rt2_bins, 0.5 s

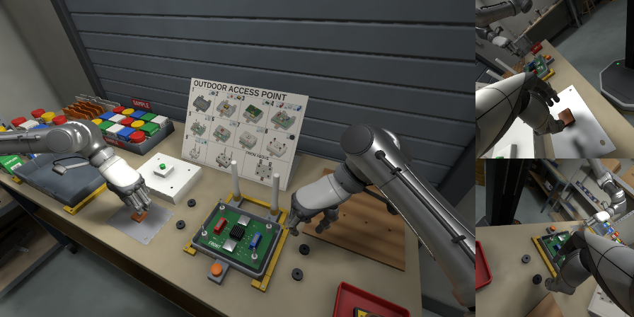R 592 -301 95, 1 1 -100, -38 92 1, 23, tips 14 24 134, 16 78 135, 7 47 80, -11 44 71. L 559 171 58, 0 0 -100, 15 99 0, 39, tips 14 -23 134, 26 -78 135, 6 -78 135, -11 -43 71. Base. Camera 262 -271 573, 71 28 -64, 32 -95 -6

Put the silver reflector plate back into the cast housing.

0 129 127 98 128 128 151 199 128 128 128 128 128 128 128 128 128 128 128 128 128 128 128 128 128 128 159 128 128 128 128 128 128 128 128 128 128 128 128 128 128 128
